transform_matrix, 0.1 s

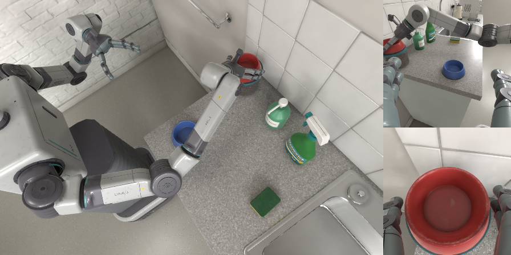R 848 -166 143, 75 22 -62, 28 -96 -1, 126, tips 0 -75 146, 12 74 147, -12 74 147. L 450 68 273, 29 -91 -28, -95 -30 -3, 126, tips 0 75 145, 12 -74 147, -12 -74 147. Camera 461 -587 891, 8 40 -91, 82 -54 -17
right matrix: 0.599 0.276 0.752 0.848 0.167 -0.961 0.220 -0.166 0.783 -0.006 -0.622 0.143; gripper: 0.126; thumb: 0.000 -0.075 0.146; index: 0.012 0.074 0.147; middle: -0.012 0.074 0.147
left matrix: 0.061 -0.954 0.295 0.450 -0.274 -0.300 -0.914 0.068 0.960 -0.025 -0.279 0.273; gripper: 0.126; thumb: 0.000 0.075 0.145; index: 0.012 -0.074 0.147; middle: -0.012 -0.074 0.147

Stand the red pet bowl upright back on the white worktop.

right matrix: 0.599 0.276 0.751 0.848 0.167 -0.961 0.220 -0.167 0.783 -0.006 -0.622 0.143; gripper: 0.119; thumb: 0.000 -0.066 0.146; index: 0.012 0.066 0.147; middle: -0.012 0.066 0.147
left matrix: 0.060 -0.954 0.295 0.451 -0.274 -0.300 -0.914 0.068 0.960 -0.026 -0.280 0.273
